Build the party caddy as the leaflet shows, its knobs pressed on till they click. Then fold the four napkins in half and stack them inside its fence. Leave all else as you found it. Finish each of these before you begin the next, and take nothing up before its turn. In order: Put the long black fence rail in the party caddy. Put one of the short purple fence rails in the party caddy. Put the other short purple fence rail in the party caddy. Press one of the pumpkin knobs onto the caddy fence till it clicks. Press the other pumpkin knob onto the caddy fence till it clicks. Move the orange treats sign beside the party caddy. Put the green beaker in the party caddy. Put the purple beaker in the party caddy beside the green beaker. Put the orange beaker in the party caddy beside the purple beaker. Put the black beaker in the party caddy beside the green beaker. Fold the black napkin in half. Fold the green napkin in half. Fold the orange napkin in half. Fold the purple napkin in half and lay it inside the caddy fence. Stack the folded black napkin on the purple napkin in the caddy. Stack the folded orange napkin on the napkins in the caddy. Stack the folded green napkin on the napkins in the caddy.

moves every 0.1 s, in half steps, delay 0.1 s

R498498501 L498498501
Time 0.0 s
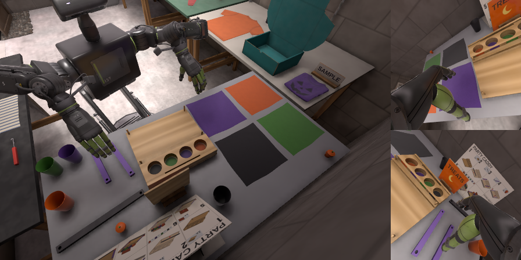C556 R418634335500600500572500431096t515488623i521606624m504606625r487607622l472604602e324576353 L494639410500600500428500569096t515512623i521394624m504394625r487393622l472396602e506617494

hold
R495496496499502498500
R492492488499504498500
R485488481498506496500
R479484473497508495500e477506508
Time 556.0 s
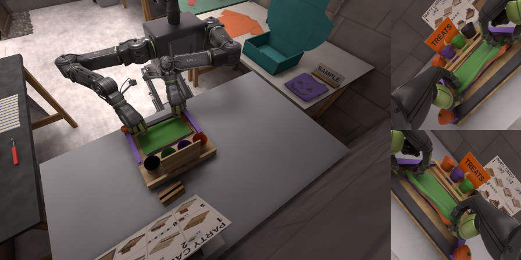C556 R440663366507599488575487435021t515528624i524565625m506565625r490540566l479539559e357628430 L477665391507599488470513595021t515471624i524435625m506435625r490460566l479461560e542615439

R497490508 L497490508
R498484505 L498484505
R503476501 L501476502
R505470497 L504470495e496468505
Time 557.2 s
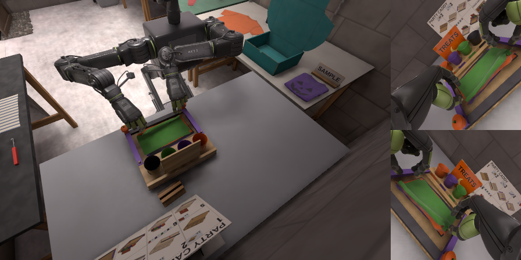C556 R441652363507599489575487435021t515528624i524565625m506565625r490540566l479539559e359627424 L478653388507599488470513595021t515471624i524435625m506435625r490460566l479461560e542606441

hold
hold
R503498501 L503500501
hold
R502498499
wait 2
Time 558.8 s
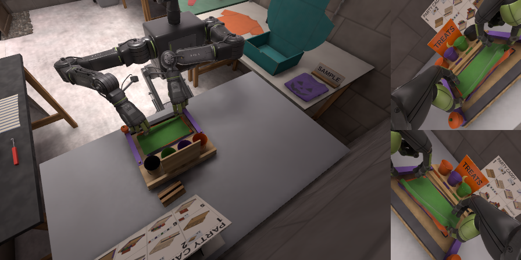C556 R444657363504600494576493435032t515523624i524571625m506570625r490540566l479539559e361626420 L479659389503600494471506595033t514477624i524429625m506429625r490460566l479461560e544610440

R508518503 L502520504505500502500
R505518502503500501500 L502518504504500503500
R502518504 L500516504
R500516504 L502516504
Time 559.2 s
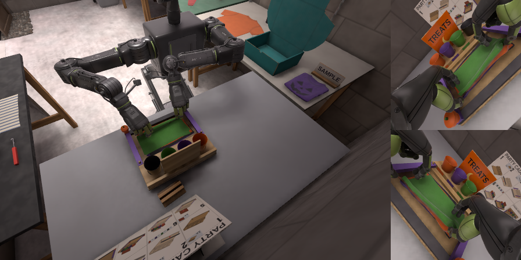C556 R445662363502600498576498435032t515523624i524571625m506571625r490540566l479539559e362626418 L479663389501600499471502596033t514477624i524429625m506429625r490460566l479461560e545613440

R500514504 L499516503
R501512502 L501514502
R501510502 L501508502
R501506502 L501504502
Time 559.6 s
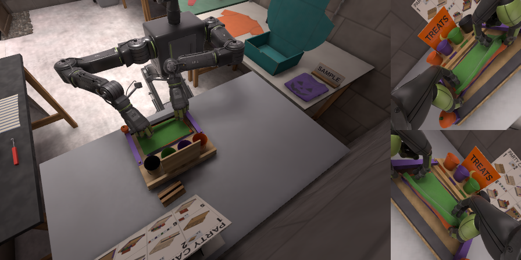C556 R445665363502600498576498435032t515523624i524571625m506571625r490540566l479539559e362626419 L479667390501600499471502596033t514477624i524429625m506429625r490460566l479461560e545615440

hold
hold
hold
R499498503 L499498503
R496498502 L496500502
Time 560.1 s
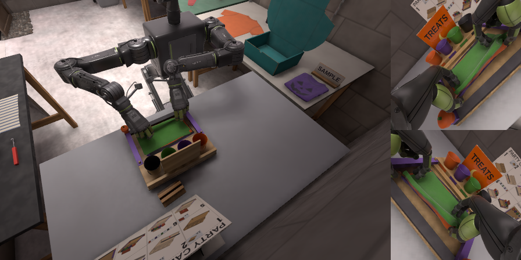C556 R445666363502600498576498435032t515523624i524571625m506571625r490540566l479539559e362626419 L479668390501600499471502596033t514477624i524429625m506429625r490460566l479461560e545615439

R493498499 L494500501
R491498500 L493498499
R490496503 L493498504
R491494509 L493496508
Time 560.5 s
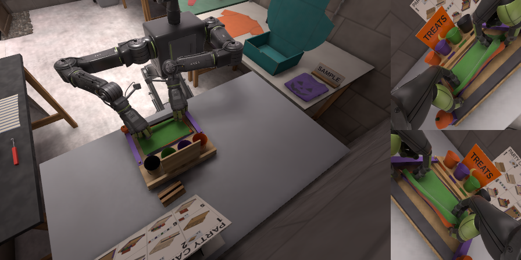C556 R443666363502600498576498435032t515523624i524571625m506571625r490540566l479539559e361626420 L477668390501600499471502596033t514477624i524429625m506429625r490460566l479461560e544616439

R493492513 L492496511
R491492514 L492494511
R489494514 L492496511
R490494516 L492496511
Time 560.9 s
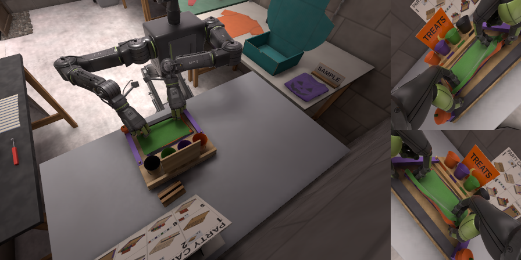C556 R441665365502600498576498435032t515523624i524571625m506571625r490540566l479539559e360626423 L475668391501600498471502596033t514477624i524429625m506429625r490460566l479461560e543615439

R490496516 L495498512
R491498518 L495498512e493494499
R491500518e493508517 L495500512e493494499
R493500517 L495500512
